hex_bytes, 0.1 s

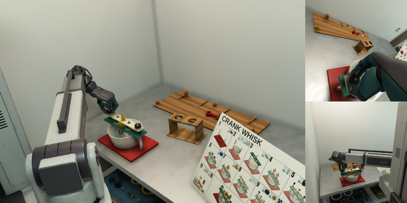R -288 693 1265, 0 100 1, 100 0 -8, 21, tips 14 29 122, 24 64 122, 5 66 123, -8 28 66, -17 31 58. Base. Camera 1701, -5 47 88, 99 11 0

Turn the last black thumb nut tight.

8037FB7FA7F980794AEDB80E7F77FA8008008007F67EF7FE800800800800800800800800800
